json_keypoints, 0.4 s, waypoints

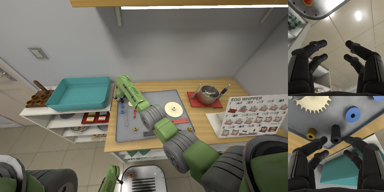R 654 159 918, 25 28 -93, -74 67 0, 36, tips 18 -26 147, 18 26 147, -18 26 146, -18 -26 147. L 130 256 508, -10 24 -97, -83 51 21, 40, tips 18 28 147, 18 -28 147, -18 -28 147, -18 28 147. Base. Camera 109 -4 1580, 64 -4 -77, -7 -100 0
{"right": {"points": [624.4, 126.2, 1029.4, 675.1, 140.4, 918.0, 633.5, 178.0, 918.0], "thumb": [18.3, -26.2, 146.7], "index": [18.4, 25.9, 146.8], "middle": [-18.4, 26.0, 146.4], "ring": [-18.4, -26.0, 146.7]}, "left": {"points": [141.4, 227.0, 624.4, 105.0, 270.9, 514.7, 154.9, 240.4, 502.2], "thumb": [18.4, 28.1, 146.7], "index": [18.4, -27.8, 146.5], "middle": [-18.4, -27.8, 146.5], "ring": [-18.4, 27.7, 146.5]}, "base": [0.0, 0.0, 0.000]}

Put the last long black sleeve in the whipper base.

{"right": {"points": [624.2, 126.2, 1020.3, 674.9, 140.9, 909.0, 634.1, 178.0, 909.0], "thumb": [18.3, -24.7, 146.7], "index": [18.4, 24.4, 146.8], "middle": [-18.4, 25.6, 146.3], "ring": [-18.4, -24.5, 146.7]}, "left": {"points": [141.3, 226.9, 624.4, 105.1, 270.8, 514.7, 154.8, 240.4, 502.3], "index": [18.4, -27.6, 146.7], "middle": [-18.4, -27.6, 146.7], "ring": [-18.4, 28.3, 146.7]}}
